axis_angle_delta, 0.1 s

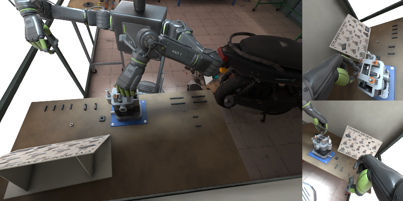R 407 -269 1094, -9 24 -97, 94 35 0, 15, tips 17 26 107, 17 68 108, 7 43 74, -10 40 66, -21 39 59. L 502 86 1028, 1 1 -100, -91 42 -1, 0, tips 4 -38 124, 28 -58 125, 7 -45 69, -10 -41 63, -22 -41 56. Base. Camera 822 246 1498, -54 -10 -83, -24 97 3

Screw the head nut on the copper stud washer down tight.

right position: -0.1 0.0 0.0; gripper: 1.6; thumb: 0.0 0.0 0.0; index: 0.0 0.0 0.0; middle: 0.0 0.0 0.0; ring: 0.0 0.0 0.0; little: -0.1 0.0 0.0
left position: 0.0 0.0 0.0; rotation: -0.50 -0.77 -0.41 0.1; gripper: 0.8; thumb: 1.1 0.7 0.0; index: -1.0 -0.6 0.0; middle: 0.0 0.0 -0.1; ring: 0.0 0.0 0.0; little: 0.1 0.0 -0.1
base: 0.0 0.0 0.0
